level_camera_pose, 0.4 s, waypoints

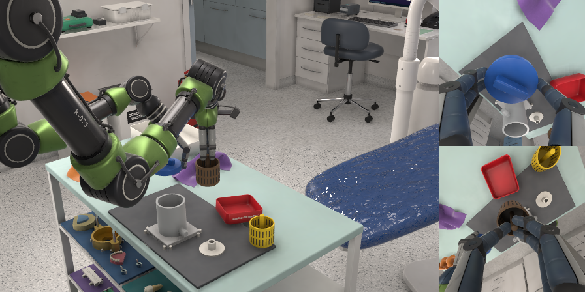R -46 580 1225, -1 100 0, 7 0 -100, 0, tips 0 -9 145, 12 9 146, -12 8 146. L -168 666 1341, 0 100 0, 100 0 -2, 78, tips 0 48 145, 12 -47 147, -12 -48 146. Base. Camera 1665, -1 42 91, 100 3 0
R489645556499600500507500400000t500500500i500500500m500500500 L458666585500600500600500498078t500500500i500500500m500500500 B500500500

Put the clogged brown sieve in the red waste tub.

R508657566501600500478500402000t500505498i500498499m500495498 L458666585500600500600500498063t500483499i500515499m500515499
